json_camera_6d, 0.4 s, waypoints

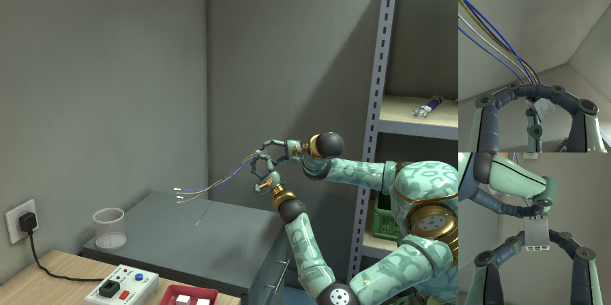R 89 4 1099, -98 12 15, -18 -87 -46, 14, tips 0 -11 95, 0 14 95. L 65 11 1088, -54 -79 28, 47 -56 -68, 0, tips 0 5 85, 0 -3 85. Camera 689, 1 -94 -34
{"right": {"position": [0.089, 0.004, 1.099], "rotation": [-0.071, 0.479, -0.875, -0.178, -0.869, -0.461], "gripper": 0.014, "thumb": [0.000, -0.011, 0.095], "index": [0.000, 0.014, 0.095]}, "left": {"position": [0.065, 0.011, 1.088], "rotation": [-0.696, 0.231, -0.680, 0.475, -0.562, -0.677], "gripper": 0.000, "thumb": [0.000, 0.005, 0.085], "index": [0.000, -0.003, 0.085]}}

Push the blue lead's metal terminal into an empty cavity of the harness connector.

{"right": {"position": [0.088, 0.004, 1.098], "rotation": [-0.071, 0.479, -0.875, -0.178, -0.869, -0.461], "gripper": 0.000, "thumb": [0.000, 0.020, 0.071], "index": [0.000, -0.026, 0.058]}, "left": {"position": [0.065, 0.010, 1.088], "rotation": [-0.696, 0.238, -0.678, 0.472, -0.560, -0.681], "gripper": 0.000, "thumb": [0.000, 0.002, 0.083], "index": [0.000, 0.002, 0.082]}}
